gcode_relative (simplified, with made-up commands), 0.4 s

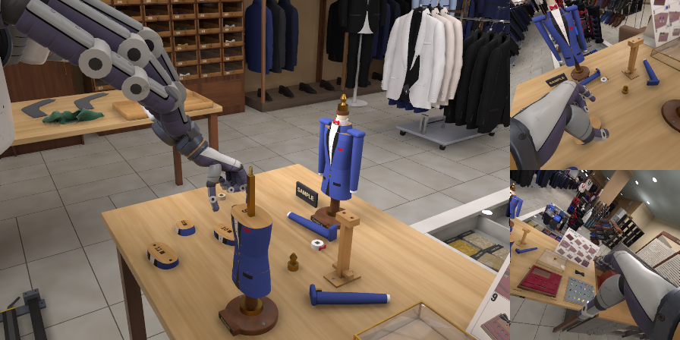R 448 -431 1367, 32 11 -94, 89 32 34, 96, tips 15 -12 123, 21 106 124, 4 106 125, -13 107 122, -28 104 102. L 508 248 973, 16 -39 -91, -92 -39 0, 44, tips 15 -6 125, 15 -87 125, 6 -43 74, -10 -40 66, -22 -39 60. Camera 551 -670 1458, 1 92 -40, 100 -1 0

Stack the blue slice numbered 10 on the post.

T2 G91 G1 X-9.2 Y36.8 Z-51.9 A-0.2 B0.2 C15.3 S44.0
